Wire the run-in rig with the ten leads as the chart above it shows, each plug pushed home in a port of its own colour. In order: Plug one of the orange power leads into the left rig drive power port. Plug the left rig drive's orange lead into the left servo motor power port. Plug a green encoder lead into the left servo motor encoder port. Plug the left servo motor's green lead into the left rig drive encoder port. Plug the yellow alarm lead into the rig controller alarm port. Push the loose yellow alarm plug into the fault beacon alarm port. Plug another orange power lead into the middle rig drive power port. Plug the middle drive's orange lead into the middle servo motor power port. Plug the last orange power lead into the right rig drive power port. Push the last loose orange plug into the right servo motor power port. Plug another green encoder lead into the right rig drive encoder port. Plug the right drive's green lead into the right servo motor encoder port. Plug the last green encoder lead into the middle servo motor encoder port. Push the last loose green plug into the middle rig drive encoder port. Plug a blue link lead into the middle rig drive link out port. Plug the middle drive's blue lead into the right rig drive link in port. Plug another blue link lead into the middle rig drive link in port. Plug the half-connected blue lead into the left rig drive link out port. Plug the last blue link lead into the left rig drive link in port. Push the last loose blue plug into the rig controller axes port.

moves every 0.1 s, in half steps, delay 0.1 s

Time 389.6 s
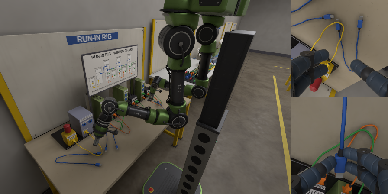C530 R515675539481598501495500400009t500488645i512513646m488514648e599615483 L443650390472591531481527405030t500524645i512477646m488477647e546614398

R372486450496560491500
R370484449496562491500
R373484449497560490500
R388488459497548492500
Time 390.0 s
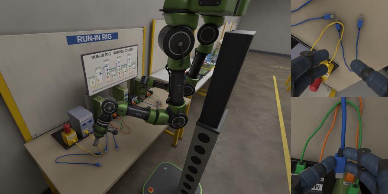C530 R495673531487599503463498407009t500488645i512513646m488514648e576613490 L443651390472591531481527405030t500524645i512477646m488477647e546614398

R403492472498534494500
R422500493
R435504513
R449506525t500511495i500491497m500488495
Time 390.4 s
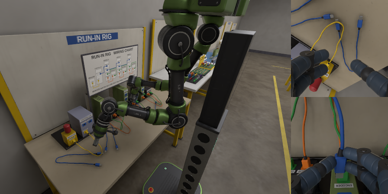C530 R480673527491600504447499415009t500488645i512513646m488514648e558607493 L443651389472591531481527405030t500524645i512477646m488477647e546614398

R459504528t500512495m500487495
R474502522t500514494i500489496m500486494
Rt500511495i500491496m500488495
hold
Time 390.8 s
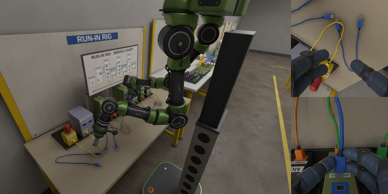C530 R473674531491600504446499416009t500488645i512513647m488514648e552604495 L443651389472591531481527405030t500524645i512477646m488477647e546614398

hold
hold
hold
hold
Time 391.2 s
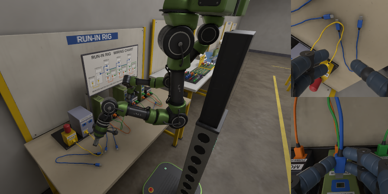C530 R473674532491600504446499416009t500487645i512513646m488514647e552604495 L443651389472591531481527405030t500524645i512477646m488477647e546614398

R498500504496496505500
R494500509493490508500
R491500514490488510500
R489498516490488507500
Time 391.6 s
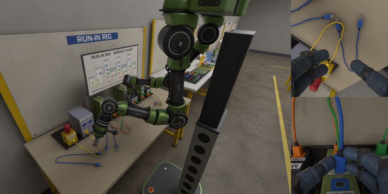C530 R472674532488599501449495414009t500487645i512513646m488514647e552604496 L443651389472591531481527405030t500524645i512477646m488477647e546614398

R489498516492492506500
R488498511
R487498509
R489498508
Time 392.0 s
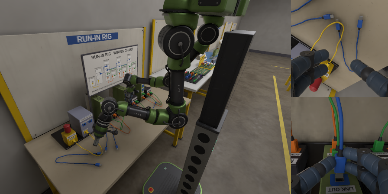C530 R469674535486599497453491412009t500487645i512513646m488514647e551603497 L443651390472591531481527405030t500524645i512477646m488477647e546614398

R490498510
R490498510
R492498509t500512495m500487495
Rt500514494i500489496m500486494
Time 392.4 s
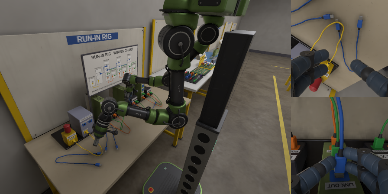C530 R468674536486599497453491412009t500488645i512513646m488514647e549602498 L443651389472591531481527405030t500524645i512477646m488477647e546614398

Rt500516493i500488495m500484493
Ri500487495
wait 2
R493498508
R488496514
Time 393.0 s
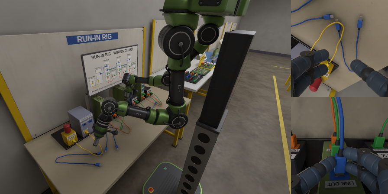C530 R468674536486599497453491412009t500488645i512513646m488514647e549602499 L443651389472591531481527405030t500524645i512477646m488477647e546614398

R483496517
R480496517
R480496517
R488498511
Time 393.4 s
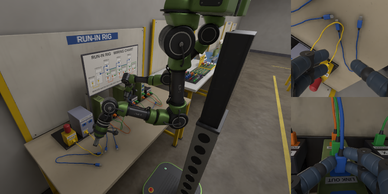C530 R466674537487599496453491412009t500488644i512513646m488514647e546600500 L443650389472591531481527406030t500524645i512477646m488477647e546614398

R495498506
R500498503
R504498499
R508498497
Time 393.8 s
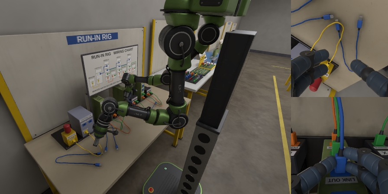C530 R466674537486599497453490412009t500488644i512513646m488514647e547601499 L443651389472591531481527405030t500524645i512477646m488477647e546614398

hold
hold
Rt500513494i500489496m500485494
R506498498t500511496i500491497m500487496
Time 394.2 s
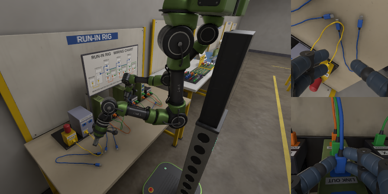C530 R467674537486599497453490412009t500488645i512513646m488514647e548602499 L443651390472591531481527405030t500524645i512477646m488477647e546614398

Rt500512495m500487495
Rt500514494i500489496m500485494
hold
R503498500t500509496i500493497m500490495
R501498502t500499499i500501499m500499498
Rt500492501i500507500m500506499
Rt500491501i500508500m500506499
